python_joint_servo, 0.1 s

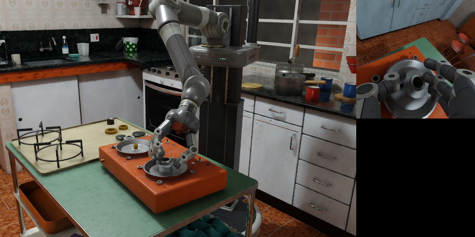R joints 13 74 43 88 45 -47 15, 841 185 123, 80 6 -60, 33 -88 35, 32, tips 0 -32 176, 30 24 177, 0 24 177, -30 36 179. Torso joints 942. Base. Camera 1651 640 545, -84 -44 -31, -47 88 1
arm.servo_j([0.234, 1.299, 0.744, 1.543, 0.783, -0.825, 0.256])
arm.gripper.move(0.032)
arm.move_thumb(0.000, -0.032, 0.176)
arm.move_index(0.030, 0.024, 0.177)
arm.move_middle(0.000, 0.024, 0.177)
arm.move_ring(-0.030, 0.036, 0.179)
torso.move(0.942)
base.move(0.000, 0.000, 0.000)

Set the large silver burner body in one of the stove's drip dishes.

arm.servo_j([0.234, 1.298, 0.744, 1.544, 0.784, -0.824, 0.255])
arm.gripper.move(0.018)
arm.move_thumb(0.000, -0.030, 0.175)
arm.move_ring(-0.030, 0.032, 0.178)
